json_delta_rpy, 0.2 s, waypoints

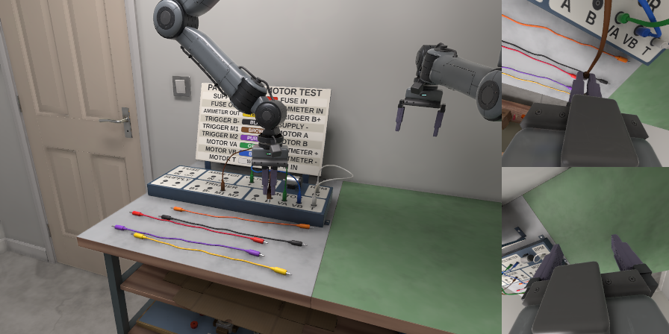R 369 -78 1121, 0 2 -100, 1 -100 -2, 94. L 1 231 983, -6 -3 -100, 44 -90 1, 10. Base. Camera -732 -156 1353, 80 49 -34, 52 -85 1

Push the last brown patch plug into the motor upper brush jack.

{"right": {"position": {"x": 0.0, "y": -0.1, "z": 0.1}}, "left": {"position": {"x": 4.2, "y": 17.2, "z": 6.8}, "rotation": {"roll": 3.7, "pitch": -7.8, "yaw": -7.8}, "grip": 0.01}, "base": {"forward": 0.0, "left": 0.1, "turn_left": 0.0}}
